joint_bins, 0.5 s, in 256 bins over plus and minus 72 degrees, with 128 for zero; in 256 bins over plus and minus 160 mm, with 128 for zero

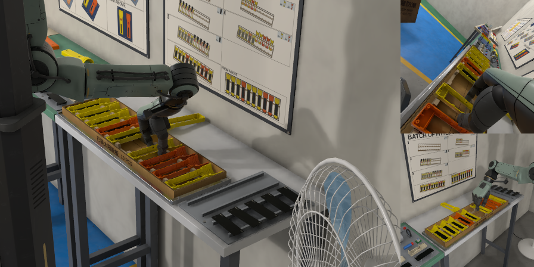R joints 52 -5 90 36 -92 -112, 356 -164 29, 8 -6 -100, 54 84 -1, 17, tips 20 31 148, 21 79 150, 8 54 76, -13 51 67. Torso joints 829. Base. Camera -1048 -807 870, 83 31 -46, 36 -93 2

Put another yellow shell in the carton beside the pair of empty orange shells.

128 128 129 128 127 128 47 127 122 129 127 134 129 128 128 128 128 128 128 128 128 128 128
